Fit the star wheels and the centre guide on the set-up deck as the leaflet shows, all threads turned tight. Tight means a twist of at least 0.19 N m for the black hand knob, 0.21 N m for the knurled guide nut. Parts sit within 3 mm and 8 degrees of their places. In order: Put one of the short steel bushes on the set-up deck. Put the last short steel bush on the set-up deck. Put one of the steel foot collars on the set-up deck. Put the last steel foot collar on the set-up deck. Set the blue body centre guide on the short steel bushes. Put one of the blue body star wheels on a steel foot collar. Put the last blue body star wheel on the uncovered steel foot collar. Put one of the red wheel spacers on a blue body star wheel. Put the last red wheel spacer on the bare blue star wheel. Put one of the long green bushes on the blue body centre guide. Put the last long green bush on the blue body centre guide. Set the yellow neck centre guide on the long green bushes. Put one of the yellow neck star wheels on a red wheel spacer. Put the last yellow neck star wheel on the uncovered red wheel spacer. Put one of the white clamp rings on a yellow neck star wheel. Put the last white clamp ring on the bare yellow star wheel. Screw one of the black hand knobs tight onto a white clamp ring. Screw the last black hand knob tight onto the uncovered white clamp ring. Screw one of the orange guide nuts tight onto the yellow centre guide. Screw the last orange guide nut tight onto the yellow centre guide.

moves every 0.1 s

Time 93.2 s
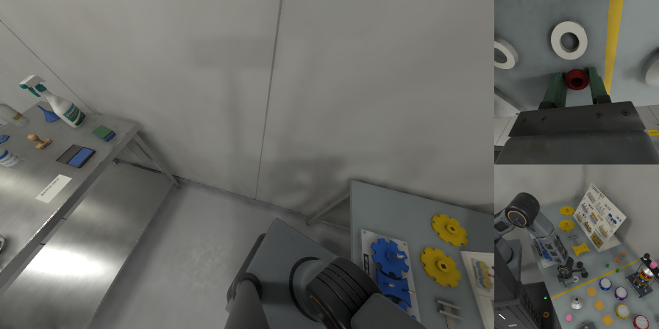C558 R606685156500600500471500404035e585560187

hold
hold
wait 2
R500494500
R500487500
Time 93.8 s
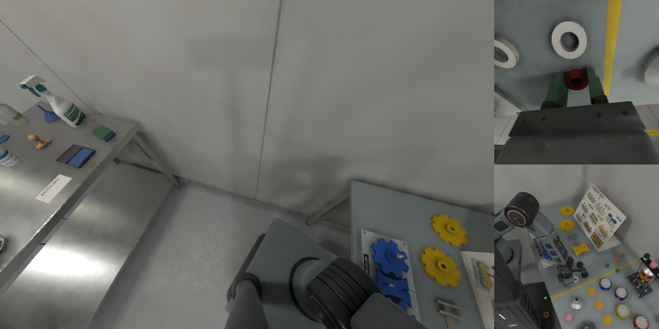C558 R606685156500600500471500404034e585560187

R500474500
R501464504
R505460516
R510465531
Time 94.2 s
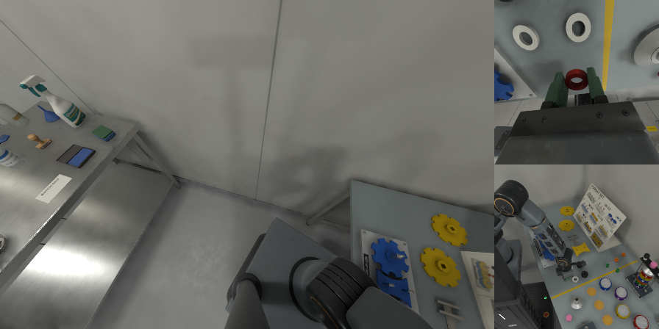C558 R608670160500600500471500404034e581551195

R513475543
R515483549
R516489551
R517491552
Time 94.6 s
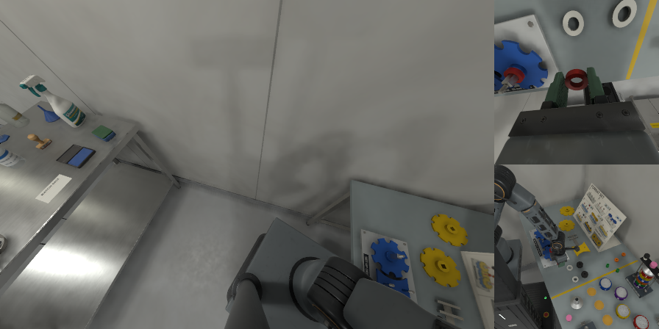C558 R614663180500600499471499404034e580543209

R516493553
R516493553
R516493553
R516492553
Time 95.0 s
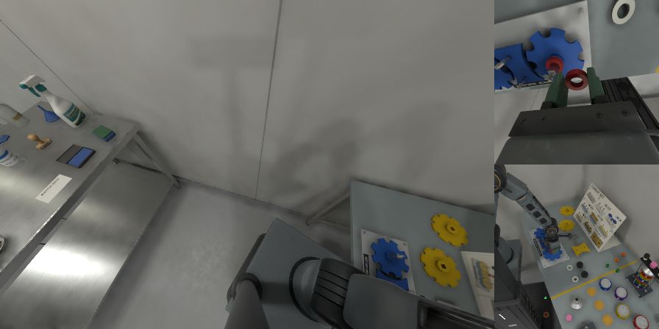C558 R619660199500600499471499404034e580539221

R516492553
R516493553
R517493552
R517492552
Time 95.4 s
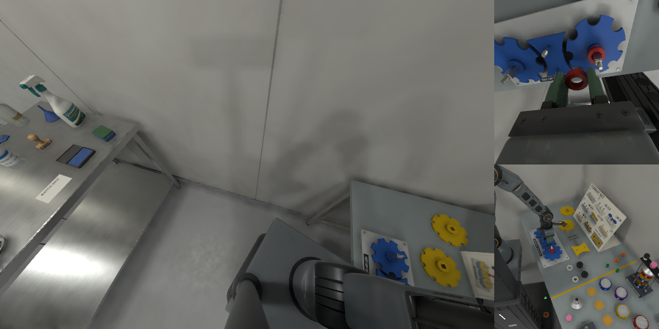C558 R626657221500600499471499404034e579538231

R517492553
R516493554
R516494554
R516496552
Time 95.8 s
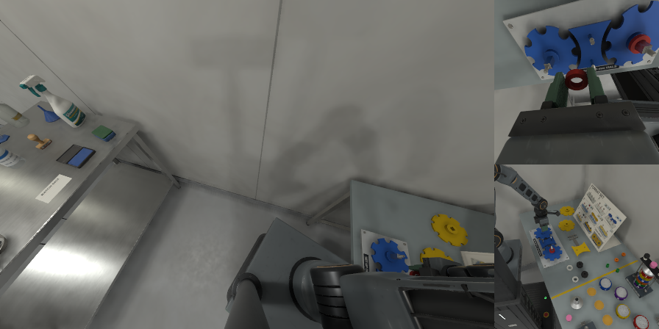C558 R633653245500600500471500404034e580538238

R515502546
R512509537
R507514521
R503514508
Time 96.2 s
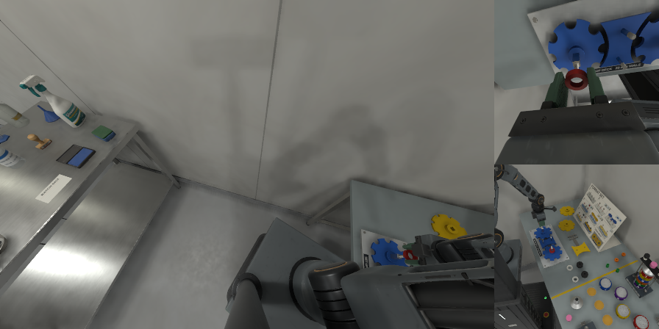C558 R637657257500600500471500404034e586540244

R501509501500500500500
hold
R500501500
hold
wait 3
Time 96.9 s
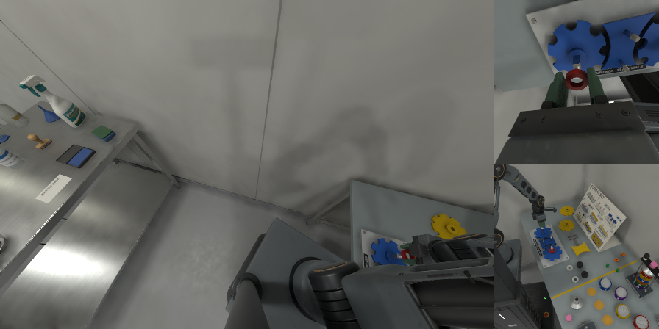C558 R637658258500600500471500404034e588541245

R500504499
R500508499
R500510499
R500510500
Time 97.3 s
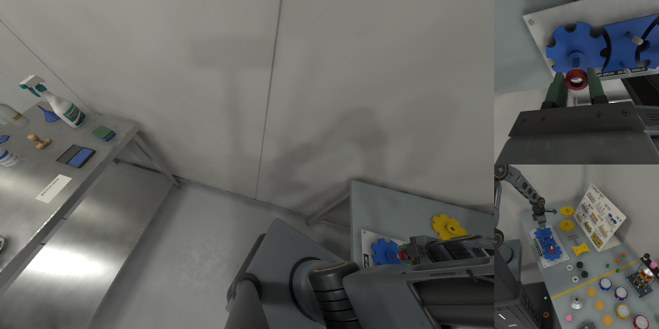C558 R637662257500600500471500404034e590543246

R500516500
R500521500
R500524500
R500523500
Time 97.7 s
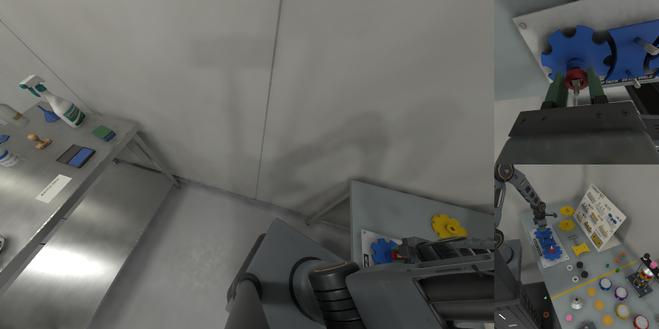C558 R637670257500600500471500404034e596546247

R500519500
R500512500
R500505500
hold
hold
